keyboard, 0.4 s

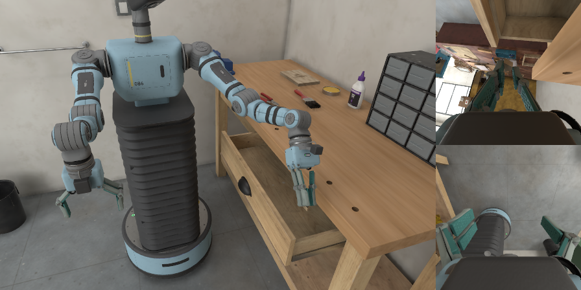R -325 556 542, 0 100 0, -96 0 -29, 120. L 249 552 580, 6 69 -72, 96 15 23, 16. Camera 1465, 0 54 84, 100 0 0

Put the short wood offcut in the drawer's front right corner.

R> f38 L> a1 f38 x4
